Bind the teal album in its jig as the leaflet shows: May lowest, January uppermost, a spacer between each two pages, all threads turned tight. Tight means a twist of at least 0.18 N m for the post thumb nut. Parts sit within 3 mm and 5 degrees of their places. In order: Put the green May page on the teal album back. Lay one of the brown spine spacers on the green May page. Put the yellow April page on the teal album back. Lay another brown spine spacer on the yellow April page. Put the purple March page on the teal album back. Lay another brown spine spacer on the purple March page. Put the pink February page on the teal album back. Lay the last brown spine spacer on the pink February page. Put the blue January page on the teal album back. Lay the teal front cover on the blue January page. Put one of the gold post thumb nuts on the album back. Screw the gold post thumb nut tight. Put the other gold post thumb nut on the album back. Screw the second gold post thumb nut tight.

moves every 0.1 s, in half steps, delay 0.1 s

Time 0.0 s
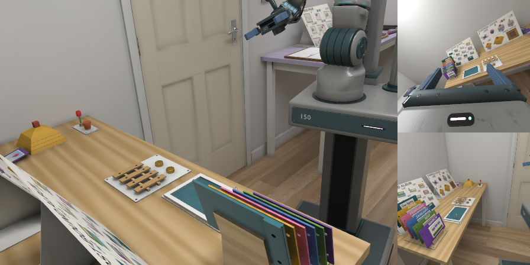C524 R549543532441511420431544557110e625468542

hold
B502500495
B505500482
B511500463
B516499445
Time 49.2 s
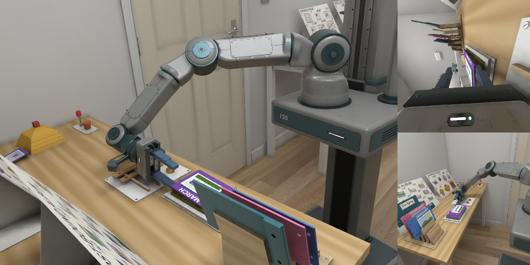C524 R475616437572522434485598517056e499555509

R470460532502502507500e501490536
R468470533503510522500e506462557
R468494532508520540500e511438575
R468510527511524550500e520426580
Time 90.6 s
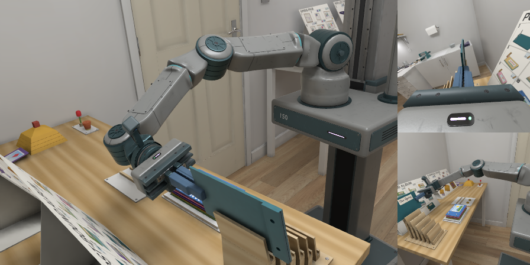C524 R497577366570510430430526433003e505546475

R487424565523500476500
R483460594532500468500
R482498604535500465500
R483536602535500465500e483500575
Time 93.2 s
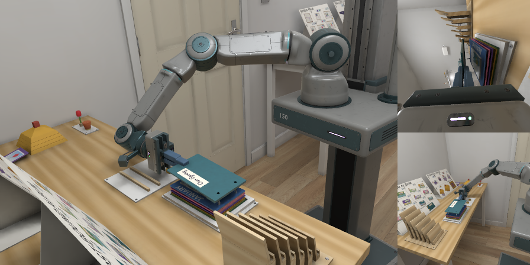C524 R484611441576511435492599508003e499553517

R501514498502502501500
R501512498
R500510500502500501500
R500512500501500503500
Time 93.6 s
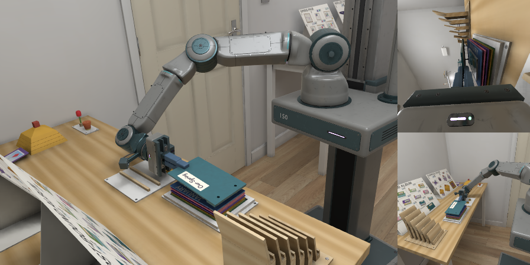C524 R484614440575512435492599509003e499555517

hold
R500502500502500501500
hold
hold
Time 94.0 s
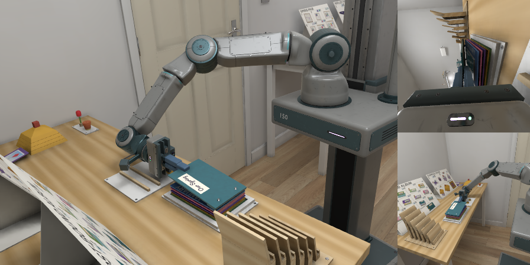C524 R484615440575513435491599509003e499555517

R499500502500500500511
hold
hold
hold
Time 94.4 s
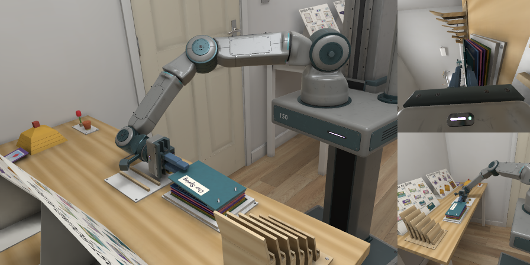C524 R484615441575513435491599510014e499555517

R497498501
R491498508e497498489
R480496516e501496490
R472486527e500496494
R470476534499498502500e501498504
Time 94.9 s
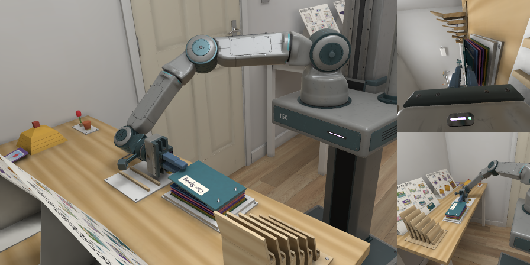C524 R481615443575513435491599510014e499554515

R476472534501490515500e502490513
R483474532503482528500e503480516
R490490530506476540500e501474509
R497510527508472545500e502468501
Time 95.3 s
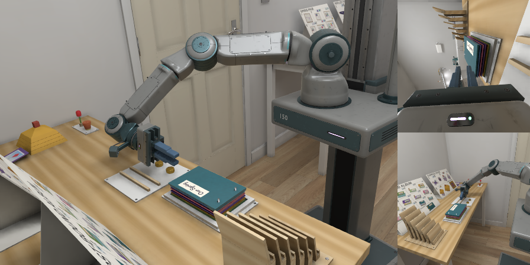C524 R477610450578524442477597510014e500551518

R499518521507470549500e502466501
R497520520507470549500e506454496
R495520521509470549500e508444494
R494518523509470549500e509444503
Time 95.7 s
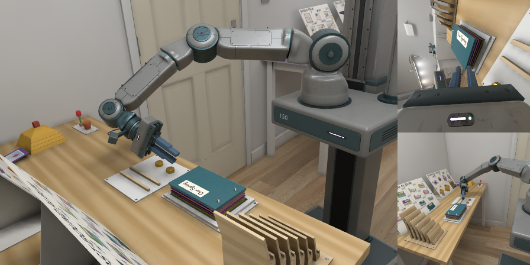C524 R476613455575553460444583506014e501542517

R493516521507468549500e513450513
R490518522507470549500
R490518522509470549500
R490516522509470549500e519446519
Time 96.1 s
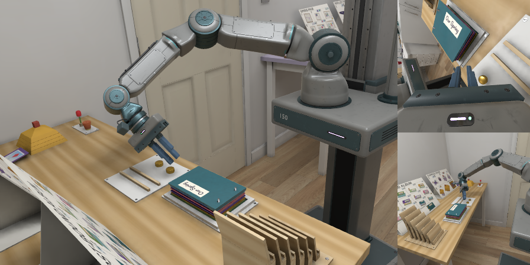C524 R474617459558578479419559494014e503531519

R489514521509470549500e520450522
R487514521507470549500e522448516
R487510519507470549500e522450516
R487510519508472547500e522456516
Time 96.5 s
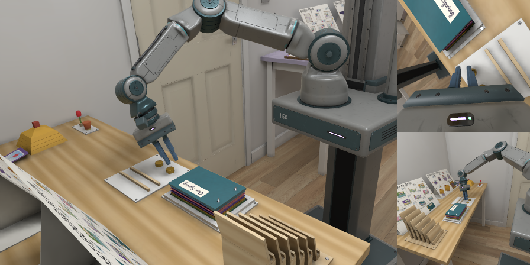C524 R472620463535593492408532479014e507523522

R488508517506476540500e522458510
R491508514506480534500e517468506
R495504509504486525500e511482510
R496502507503490516500e505494510
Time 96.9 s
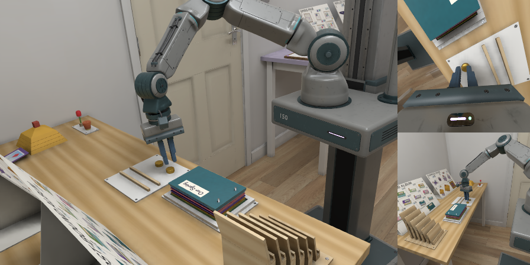C524 R470622467504600500408504462014e511514525

hold
hold
hold
hold
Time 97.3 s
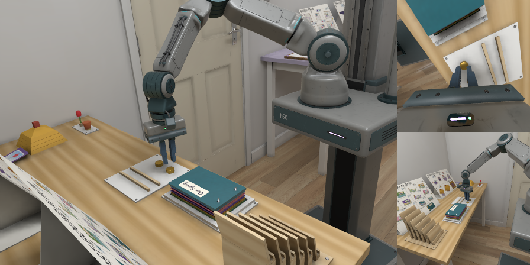C524 R469622467500600501409500459014e511514526

R500502500499500502500
hold
R500500500500500500500
hold
hold
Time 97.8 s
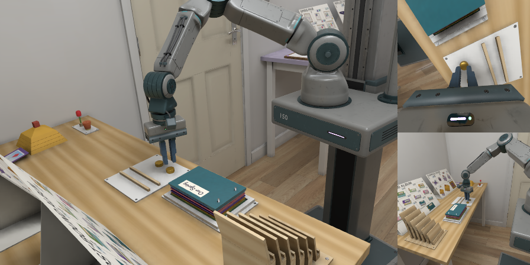C524 R469622467499600501409500459014e511514526

R500502500500500500522
R499504502
R499508502
R499508502
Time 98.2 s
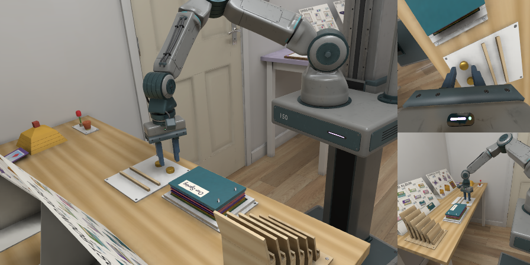C524 R469623468499600501409500459036e511514526

R497508501
R497508501
R499510502
R499512502
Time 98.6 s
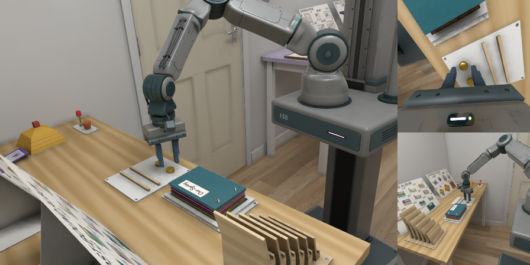C524 R469625468499600501409500459036e511516526

R499516502
R499520502
R500520500
R501516498
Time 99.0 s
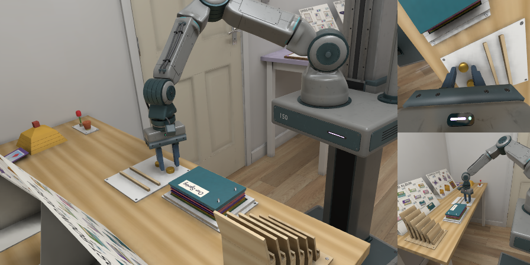C524 R469628468499600501409500459036e509518525

R501510498
hold
hold
hold
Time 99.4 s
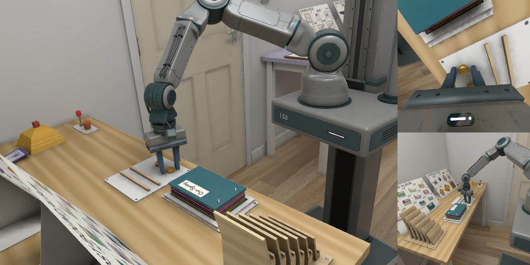C524 R469630468500600501409500459036e509519525

R499500502500500500464
hold
hold
hold
R501494498500476500500
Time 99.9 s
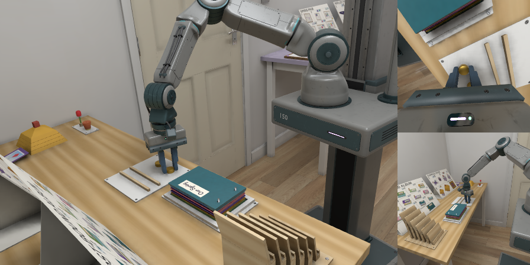C524 R469630468500600501409500459024e509519525

R503488497501434498500
R504476495501402498500
R507464492500392500500
R511450485500390500500
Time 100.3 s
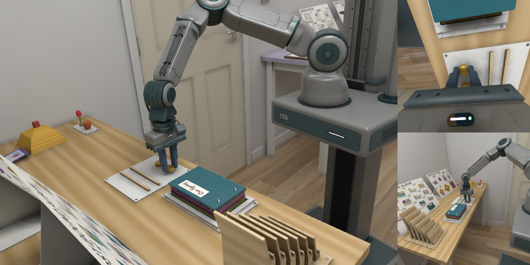C524 R469626467500600501439501421024e509520529

R516438478500388500500
R520438466501388498500
R528448454501390498500
R536466442500390500500
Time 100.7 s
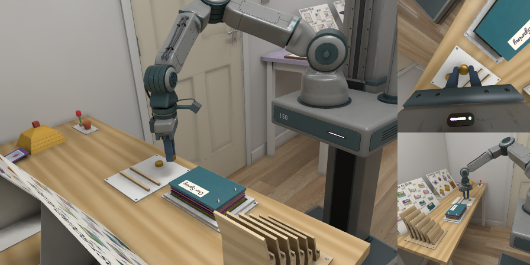C524 R472614462500600501514501401024e510519531

R542482436500388500500
R544492432500388500500
R544494432500390500500
R544494432500390500500
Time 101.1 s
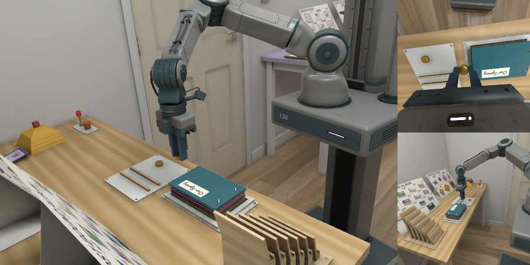C524 R480611450500600501574501433024e508521527

R543494434500390500500
R544496432501390498500
R542494432500390500500
R544496432500390500500e494506443
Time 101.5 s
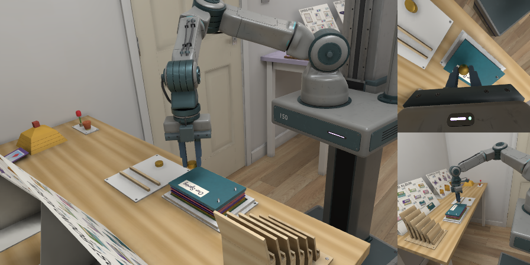C524 R490609435500600501599500515024e504527515

R543494434498390499500e497502440
R540496437498390499500e497508446
R536498442498390499500e498510449
R531502451500412500500e504494451
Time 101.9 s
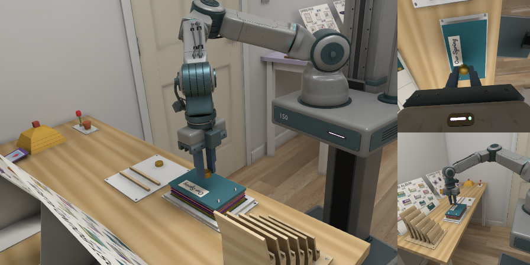C524 R498609421500600501559499581024e504528504

R526504460500454500500e506490458
R518502470
R513502481
R506500489
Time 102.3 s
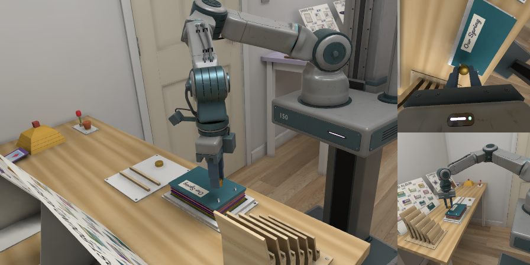C524 R503609414500600501532499595024e505527497

R504500495
hold
hold
hold
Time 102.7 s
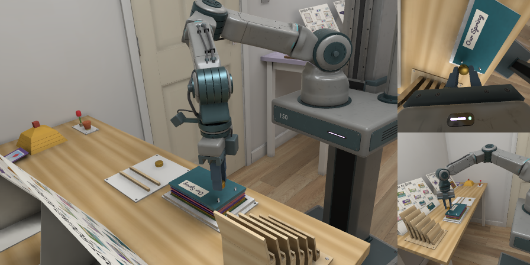C524 R503609413500600501532499595024e505527496

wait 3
R496512499
R494526498
R493532496499498502500
R495528496
R496520499
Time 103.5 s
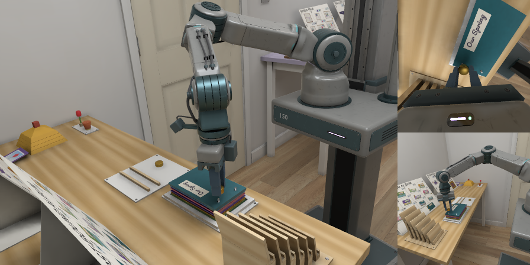C524 R502614412500600501532499595024e504529495

R498514499
R500512500
R500510500
R500510500
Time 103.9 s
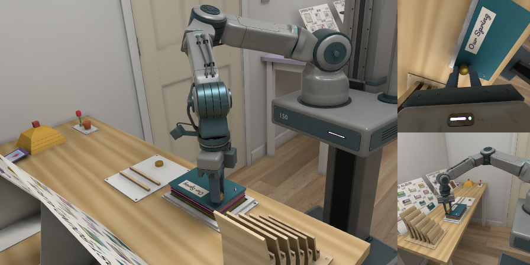C524 R502617412499600501531500595024e503531495

R500510500
R500510500
hold
hold
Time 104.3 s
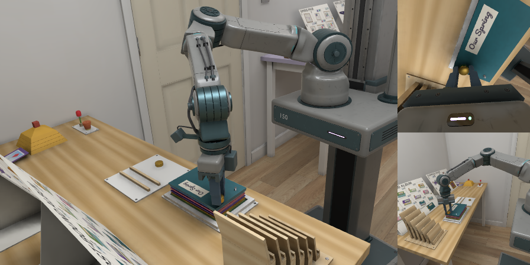C524 R502618412499600501531500595024e503532494

R499502502500544500500
R499502502500588500500
R500502500500608500500
R500502500500610500500
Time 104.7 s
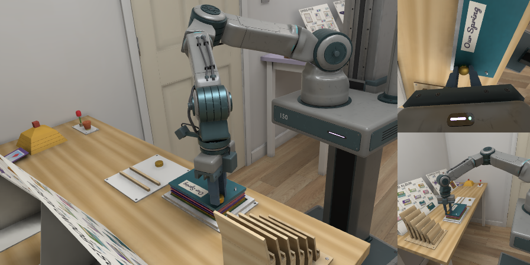C524 R502619412499600500565500576024e504529493

R500502500500610500500
R500502500500610500500
R500502500500610500500
R500502500500610500500
